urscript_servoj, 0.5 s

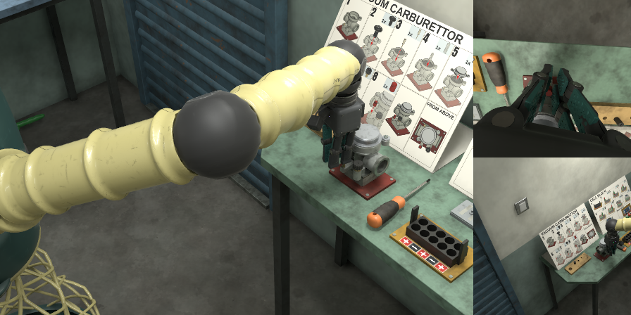R joints 126 39 44 96 -63 -69 -139, 792 -260 99, -1 0 -100, 2 100 0, 11. Torso joints 511. Camera 175 -1190 1051, 29 70 -65, 90 -42 -5
servoj([2.2044, 0.6783, 0.7745, 1.6670, -1.0918, -1.2081, -2.4245])
rq_move(230)
set_torso([0.511])

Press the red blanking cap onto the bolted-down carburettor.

servoj([2.1930, 0.6760, 0.7668, 1.6708, -1.0995, -1.1901, -2.4201])
rq_move(255)
